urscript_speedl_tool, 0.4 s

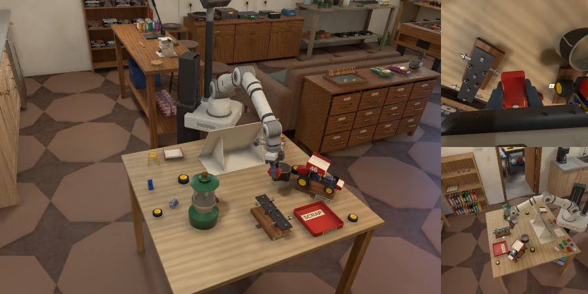R 307 964 1300, 17 97 -15, 48 5 88, 35. Base. Camera 1148, 3 54 84, 100 -5 0

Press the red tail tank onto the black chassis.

speedl(in_tool([0.023, -0.124, 0.018, 0.17, -0.12, 0.71]), a=5)
rq_move(255)
set_base([0.000, 0.000, 0.000])
